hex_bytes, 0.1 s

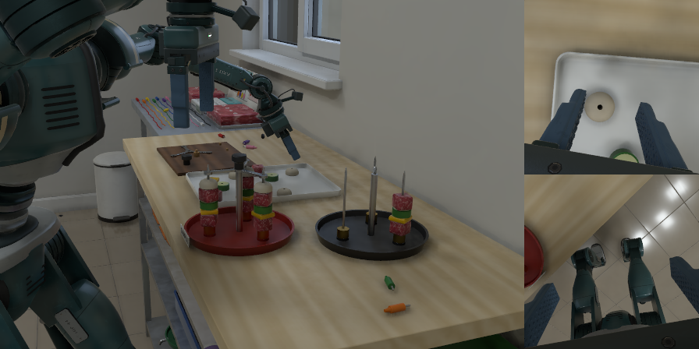R -97 166 840, 0 100 0, -19 0 -98, 110. L 89 427 1577, 45 89 7, 14 0 -99, 50. Base. Camera 499, 0 30 95, 100 0 0

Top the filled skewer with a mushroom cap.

8008008008008008000007F27EE80B8008008008AB800800800
